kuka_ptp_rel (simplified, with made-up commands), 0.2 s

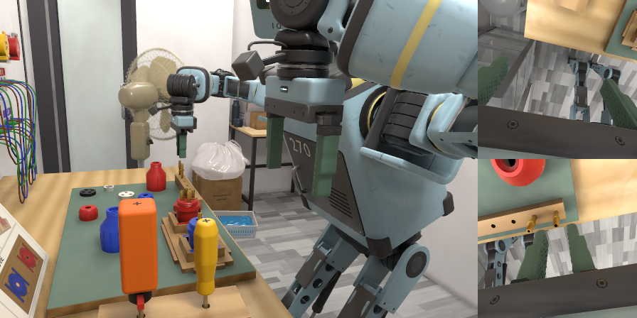R joints 128 77 -100 132 -85 90 -125, 365 -334 120, 0 0 -100, 0 -100 0, 24. L joints 135 71 -81 124 -67 109 -123, 360 332 256, -1 0 -100, 0 -100 0, 110. Torso joints 421. Base. Camera 593 705 383, -37 -90 -25, -93 37 5

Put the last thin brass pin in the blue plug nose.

R: PTP_REL {A1 -0.62, A2 0.01, A3 -0.29, A4 -0.06, A5 -0.69, A6 -0.57, A7 -0.08}
L: PTP_REL {A1 0.02, A2 -0.05, A3 0.00, A4 0.01, A5 0.02, A6 0.00, A7 0.06}
